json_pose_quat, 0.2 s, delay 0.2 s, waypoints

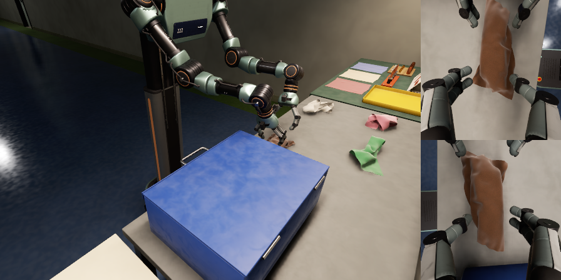R 605 -47 900, 11 39 -92, 99 -2 11, 66, tips 0 -42 146, 12 41 147, -12 41 147. L 605 70 916, 11 -39 -92, -99 -2 -11, 66, tips 0 42 145, 12 -41 147, -12 -41 146. Base. Camera 941 -916 1458, -51 67 -54, 79 61 0
{"right": {"position": [0.605, -0.047, 0.900], "rotation": [0.099, -0.691, -0.693, -0.181], "gripper": 0.066, "thumb": [0.000, -0.042, 0.146], "index": [0.012, 0.041, 0.147], "middle": [-0.012, 0.041, 0.147]}, "left": {"position": [0.605, 0.070, 0.916], "rotation": [0.101, 0.692, -0.692, 0.179], "gripper": 0.066, "thumb": [0.000, 0.042, 0.145], "index": [0.012, -0.041, 0.147], "middle": [-0.012, -0.041, 0.146]}, "base": [0.000, 0.000, 0.000]}

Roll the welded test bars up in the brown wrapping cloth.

{"right": {"position": [0.605, -0.050, 0.894], "gripper": 0.076, "thumb": [0.000, -0.047, 0.146], "index": [0.012, 0.046, 0.147], "middle": [-0.012, 0.046, 0.147]}, "left": {"position": [0.605, 0.063, 0.905], "rotation": [0.103, 0.695, -0.689, 0.177], "gripper": 0.077, "thumb": [0.000, 0.048, 0.145], "index": [0.012, -0.047, 0.147], "middle": [-0.012, -0.047, 0.146]}}
